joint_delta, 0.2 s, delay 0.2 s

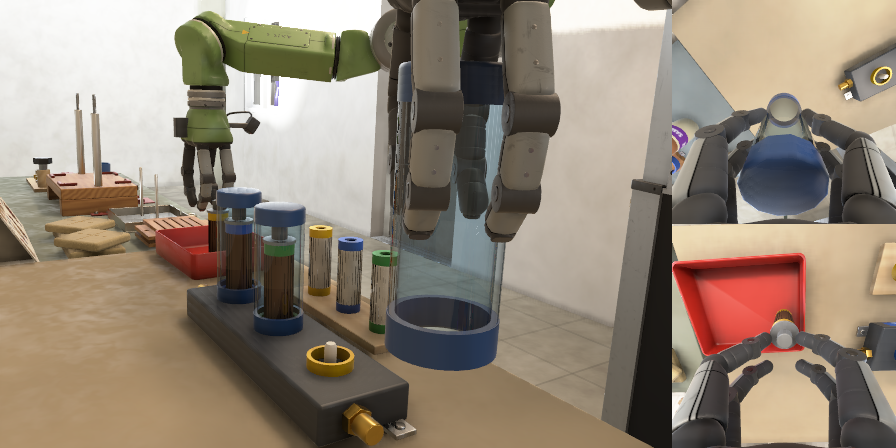R joints 10 23 43 28 141 116 21, 615 -294 126, 0 0 -100, -34 94 0, 26, tips 19 -20 146, 18 21 147, -18 21 146, -18 -22 146. L joints 30 5 79 28 58 -145 107, 501 437 252, 0 0 -100, -20 -98 0, 35, tips 19 25 145, 18 -26 145, -18 -26 145, -18 26 145. Torso joints 812. Base. Camera 617 707 300, -21 -95 -21, -98 21 3

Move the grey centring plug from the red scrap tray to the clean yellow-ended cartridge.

R500499499501501498501486t500508500i500492500m500494500r500505500 L500500501500500499500485t498462481i503555461m503555461r503446463 B500500500
